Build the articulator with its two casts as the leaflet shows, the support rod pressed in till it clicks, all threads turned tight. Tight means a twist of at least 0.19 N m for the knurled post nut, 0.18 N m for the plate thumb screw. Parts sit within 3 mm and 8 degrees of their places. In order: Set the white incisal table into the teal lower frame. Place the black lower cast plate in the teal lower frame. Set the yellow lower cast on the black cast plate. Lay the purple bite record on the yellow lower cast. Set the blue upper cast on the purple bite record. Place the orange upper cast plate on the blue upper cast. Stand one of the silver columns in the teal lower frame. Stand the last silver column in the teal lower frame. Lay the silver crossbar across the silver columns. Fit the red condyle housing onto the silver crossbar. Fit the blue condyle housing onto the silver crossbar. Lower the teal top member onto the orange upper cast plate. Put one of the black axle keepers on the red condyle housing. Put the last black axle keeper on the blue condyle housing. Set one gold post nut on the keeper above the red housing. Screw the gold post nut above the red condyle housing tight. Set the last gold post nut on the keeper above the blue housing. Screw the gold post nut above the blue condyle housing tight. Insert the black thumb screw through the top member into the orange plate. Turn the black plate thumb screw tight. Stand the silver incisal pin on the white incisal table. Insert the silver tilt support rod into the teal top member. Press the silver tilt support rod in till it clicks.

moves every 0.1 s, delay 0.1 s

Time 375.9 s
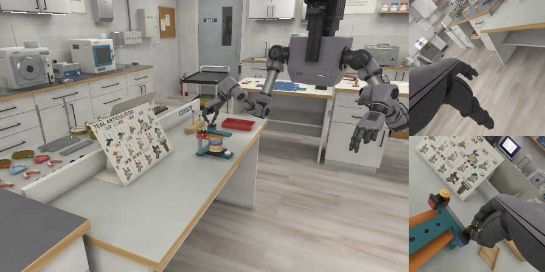C521 R506617610499600500402499520010t513535623i522559624m505561625r488542558l472539553e583613650 L653605501500600500576500565096t515510624i526397625m505396625r489460566l473463559e728599559

R501502499
hold
R501501499500500500500t503510497r500500499l500500499
R501497499t503506499i500499500m500497499r500499501l500499501
R500493499500497500500t502498500i500503500m500501500r500499505l500499504
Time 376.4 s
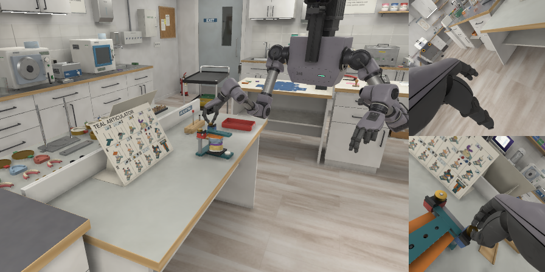C521 R506617610498600500402498522010t513536623i522560624m505562625r488543557l472540551e583613649 L653605501500600500576500565096t515510624i526397625m505396625r489460566l473463559e728599559

R500493500500482500500t501492501i501506500m500504500
R500497500500466500500t500489502i501506501r500499506l500499505
R501500502500454500500r500499505l500499504
R500500501500447500500r500499504l500499504
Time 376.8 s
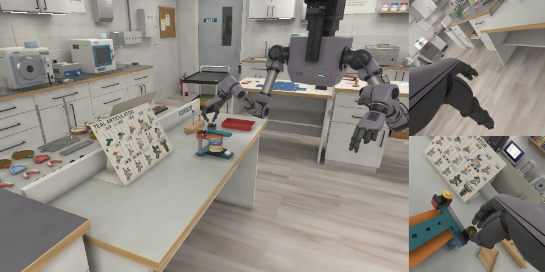C521 R506616610499600500402499480022t515528624i522566625m505566625r489541564l473538557e579615660 L653605501500600500576500565096t515510624i526397625m505396625r489460566l473463559e728599559

R500499501500446500500t500499500r500499502
R501499500499445500500
R501500500499444499500
R501500501499444499500
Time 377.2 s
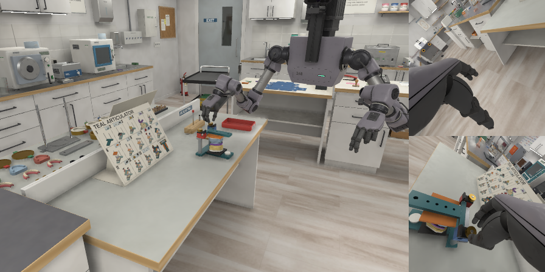C521 R506615610498600500437499422023t515527624i522566625m505566625r489540566l473538560e561607688 L653605501500600500576500565096t515510624i526397625m505396625r489460566l473463559e728599559

R501500502499444499500
R500500502499446499500
R499501501499449499500
R499503500499456499500
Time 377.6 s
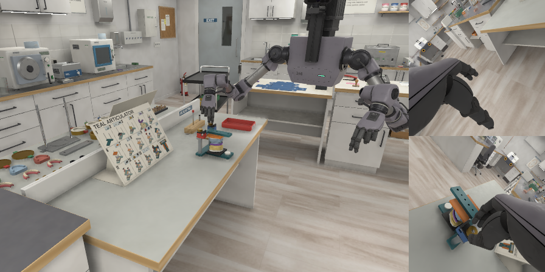C521 R507616611500600499519499402023t515527624i522566625m505566625r489540566l473538560e548595694 L653605501500600500576500565096t515510624i526397625m505396625r489460566l473463559e728599559

R500503500499472499500
R500501500
hold
hold
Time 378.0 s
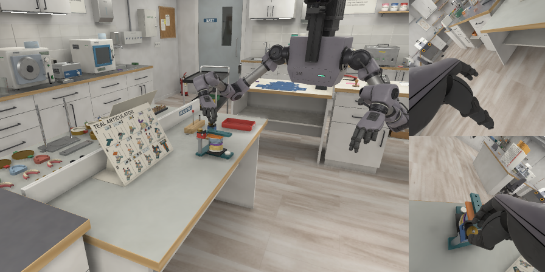C521 R507617611501600498542498409023t515527624i522566625m505566625r489540566l473538560e546594688 L653605501500600500576500565096t515510624i526397625m505396625r489460566l473463559e728599559

R499502500t500502500i500498500m500499500
R500504500501504500500t500505500i499495500m500496500
R500504500501518500500
R501502499500535500500t500504500m500496500
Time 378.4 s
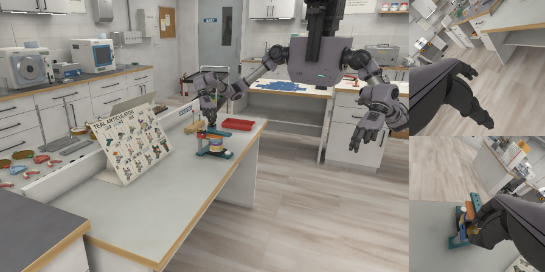C521 R506618611501600499532499405018t515530625i522562626m505563625r489540566l473538560e547595690 L653605501500600500576500565096t515510624i526397625m505396625r489460566l473463559e728599559

R501501500500546500500t501504499i500499499m500500499
R501501499500551500500t501506498i500497499m500499499r500500498l500500498
R500501499499556501500t502506498r500500497
R500501499499555501500t502507498i500495499m500497499l500500497
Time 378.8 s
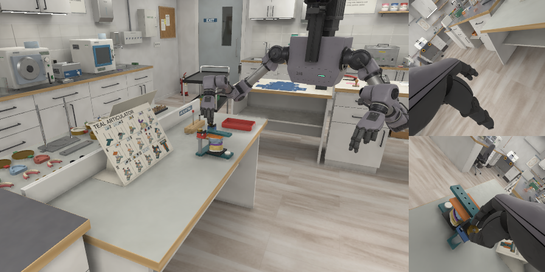C521 R506617611500600499473499404015t514532624i522562625m505563624r489540565l473538559e557602694 L653605501500600500576500565096t515510624i526397625m505396625r489460566l473463559e728599559

R500501499500556500500r500500497
R500502499500556500500t501506499i500497499m500497499l500500498
R501502499501555500500t501506498i500497499r500500497l500500498
R501502499501555500500t502507498m500497499l500500498
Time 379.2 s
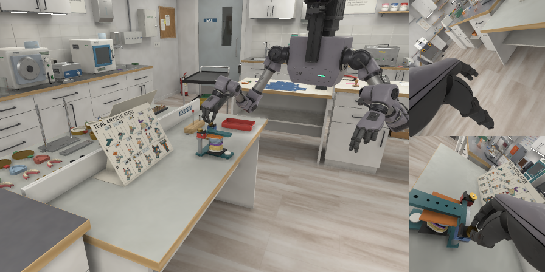C521 R506617610499600498412498453008t514535623i521558624m505560624r489540562l473538556e576615669 L653605501500600500576500565096t515510624i526397625m505396625r489460566l473463559e728599559

R501502499501551500500t502508498i500497499r500501498l500501498
R501502499501544500500t503509497i500497499m500497499r500501498l500501498
R501502498501528500500t503510497i500496499m500496499r500501498l500501498
hold
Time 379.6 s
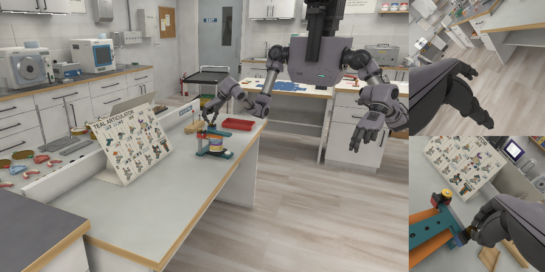C521 R506617610499600500402499520008t512536623i521558624m505561624r488541559l473539553e583613650 L653605501500600500576500565096t515510624i526397625m505396625r489460566l473463559e728599559

R501502499r500501498l500501498
hold
R501501499
R501498499t504505498i500500499m500499499r500500501l500500501
R501494499500497500500t503495500i501507500m500505500r500499505l500499504
